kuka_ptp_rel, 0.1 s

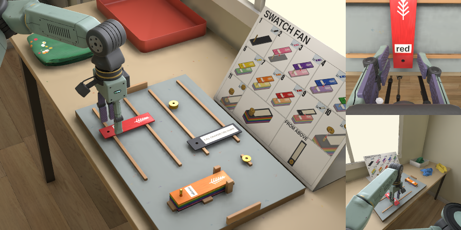R joints -49 102 72 127 69 96 113, 567 -107 64, 0 0 -100, -26 -97 0, 49. Torso joints 552. Base. Camera -49 -916 903, 56 54 -63, 70 -71 1

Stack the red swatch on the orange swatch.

PTP_REL {A1 -0.15, A2 -0.57, A3 0.91, A4 0.38, A5 0.95, A6 -0.44, A7 0.08}
